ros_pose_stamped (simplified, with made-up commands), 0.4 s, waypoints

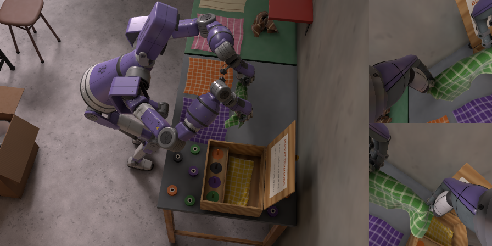R 591 -234 1053, 0 -1 -100, 100 0 0, 0, tips 9 46 120, 22 48 125, 4 60 123, -12 48 121. L 592 -59 1053, 0 0 -100, -100 0 0, 0, tips 17 -47 121, 19 -58 125, 4 -54 124, -12 -51 121. Base. Camera 479 -1158 2583, -7 49 -87, 99 14 -1
right_pose: {position: {x: 0.5910, y: -0.2338, z: 1.0531}, orientation: {x: 0.706, y: 0.708, z: -0.003, w: 0.001}}
right_gripper: {position: 0.0000}
right_thumb: {thumb_x: 0.0091, thumb_y: 0.0456, thumb_z: 0.1202}
right_index: {index_x: 0.0218, index_y: 0.0475, index_z: 0.1248}
right_middle: {middle_x: 0.0036, middle_y: 0.0597, middle_z: 0.1232}
right_ring: {ring_x: -0.0121, ring_y: 0.0476, ring_z: 0.1212}
left_pose: {position: {x: 0.5920, y: -0.0585, z: 1.0531}, orientation: {x: 0.709, y: -0.705, z: -0.001, w: 0.000}}
left_gripper: {position: 0.0000}
left_thumb: {thumb_x: 0.0169, thumb_y: -0.0468, thumb_z: 0.1207}
left_index: {index_x: 0.0188, index_y: -0.0582, index_z: 0.1253}
left_middle: {middle_x: 0.0044, middle_y: -0.0538, middle_z: 0.1237}
left_ring: {ring_x: -0.0124, ring_y: -0.0514, ring_z: 0.1211}
base: {forward: 0.0000, left: 0.0000, turn_left: 0.000}

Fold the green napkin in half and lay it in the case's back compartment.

right_pose: {position: {x: 0.5909, y: -0.2338, z: 1.0532}, orientation: {x: 0.706, y: 0.708, z: -0.003, w: 0.001}}
right_thumb: {thumb_x: 0.0185, thumb_y: 0.0686, thumb_z: 0.1083}
right_index: {index_x: 0.0182, index_y: 0.0275, index_z: 0.1138}
right_middle: {middle_x: 0.0041, middle_y: 0.0549, middle_z: 0.1213}
left_pose: {position: {x: 0.5920, y: -0.0583, z: 1.0530}, orientation: {x: 0.709, y: -0.705, z: -0.001, w: 0.000}}
left_thumb: {thumb_x: 0.0193, thumb_y: -0.0694, thumb_z: 0.1084}
left_index: {index_x: 0.0195, index_y: -0.0377, index_z: 0.1165}
left_middle: {middle_x: 0.0047, middle_y: -0.0474, middle_z: 0.1205}
left_ring: {ring_x: -0.0124, ring_y: -0.0518, ring_z: 0.1212}
base: {forward: 0.0000, left: -0.0048, turn_left: 0.000}
